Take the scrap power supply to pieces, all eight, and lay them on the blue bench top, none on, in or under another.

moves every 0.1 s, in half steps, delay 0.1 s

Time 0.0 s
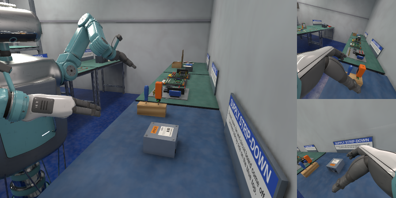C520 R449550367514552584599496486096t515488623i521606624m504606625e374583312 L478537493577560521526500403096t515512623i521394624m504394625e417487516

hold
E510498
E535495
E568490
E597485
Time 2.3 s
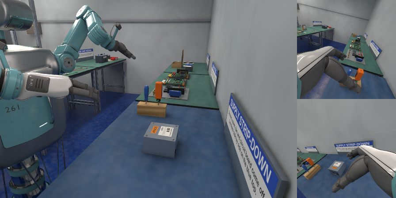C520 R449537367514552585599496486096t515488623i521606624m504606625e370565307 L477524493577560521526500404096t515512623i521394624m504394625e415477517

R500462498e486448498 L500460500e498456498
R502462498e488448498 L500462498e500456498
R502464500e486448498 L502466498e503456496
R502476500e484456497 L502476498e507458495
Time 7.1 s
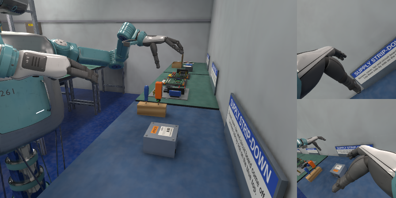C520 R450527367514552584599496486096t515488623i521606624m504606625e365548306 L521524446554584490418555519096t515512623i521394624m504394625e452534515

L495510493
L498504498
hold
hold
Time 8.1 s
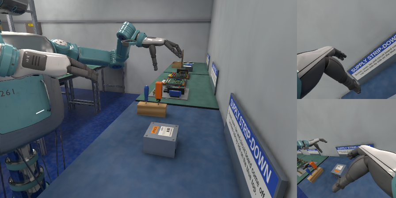C520 R449525368513548586599497486096t515488623i521606624m504606625e365547306 L520526445549586490416550518096t515512623i521394624m504394625e453533514

R497458530539498508500e501490496
R497446532549496510500e503488496
R497438532558496516500e501488496
R500430526565496521500e501484494
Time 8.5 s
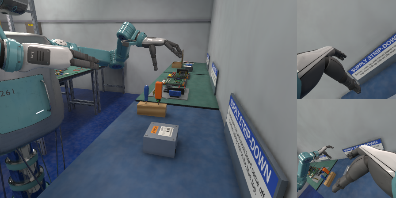C520 R449514375509518598599509490096t515488623i521606624m504606625e365544305 L520526445549586490416550518096t515512623i521394624m504394625e453533514

R501424518573496526500e501484494
R507422505582496532500e501484494
R514424490589496539500e499482494
R523428471594496544500e499480494
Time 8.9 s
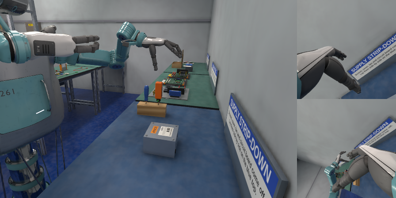C520 R449498378507472596596528502096t515488623i521606624m504606625e366542304 L520526445549586490416550518096t515512623i521394624m504394625e453533514

R532438453601498549500e499480494
R544452432608498556500
R551468413616498560500
R554490395623500563500
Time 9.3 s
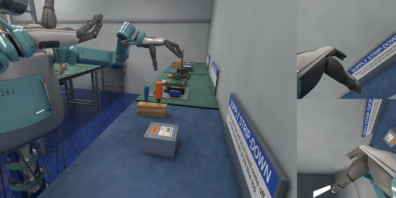C520 R456482367526420553581549534096t515488623i521606624m504606625e366538302 L520526445549586490416550518096t515512623i521394624m504394625e453533514

R547512386628500562500e488470488
R537530386629500556500e486472488
R523542394628500549500e484476487
R511552407625500543500e480478487
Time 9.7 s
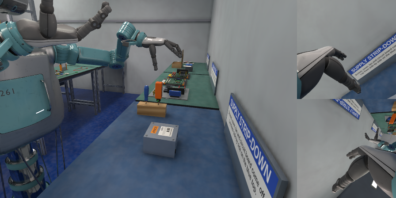C520 R468484341563426476561528574096t515488623i521606624m504606625e364532300 L520526445549586490416550518096t515512623i521394624m504394625e453533514

R499556421622502534500e482480489
R489556433617506527500e483482491
R482558448612508524500e481484491
R476556460606512520500e479484491
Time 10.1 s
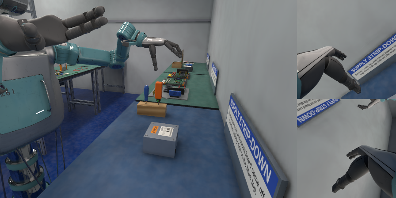C520 R469498322575489434562474574096t515488623i521606624m504606625e360528298 L520526445549586490416550518096t515512623i521394624m504394625e453533514

R472554471601514517500e483486493
R469550479593518515500e485486493
R468546485585520514500e485488493
R467542491575522510500e483488493
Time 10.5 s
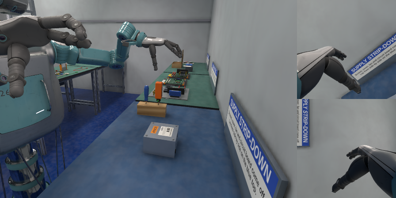C520 R462513315564553444574439527096t515488623i521606624m504606625e355525296 L520526445549586490416550518096t515512623i521394624m504394625e453533514

R466536494567522509500e487490496
R468532497557522509500e488492496
R472528497549520508500e490494496
R478522498539516506500e494494499
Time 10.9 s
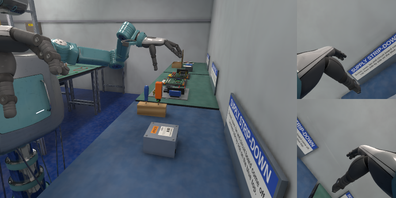C520 R454522315552578466580441486096t515488623i521606624m504606625e352523295 L520526445549586490416550518096t515512623i521394624m504394625e453533514

R482516499532514505500e494494499
R484512501521512506500e498494500
R489508502513508504500e500494500
R496504501e500496500
